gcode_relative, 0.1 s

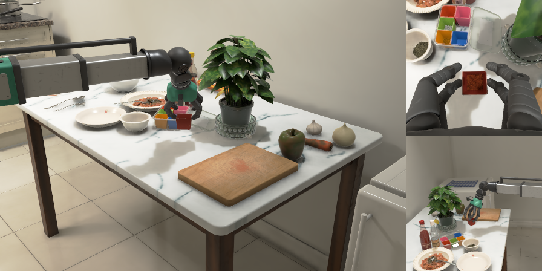R 139 828 112, -39 40 -83, 72 69 -1, 45, tips 18 -30 147, 18 30 147, -18 31 147, -18 -31 147. Camera 1136 -6 588, -67 62 -40, 68 74 0

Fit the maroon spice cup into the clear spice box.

G91 G1 X-20.1 Y0.3 Z0.0 A0.0 B-0.2 C-0.7 S44.9
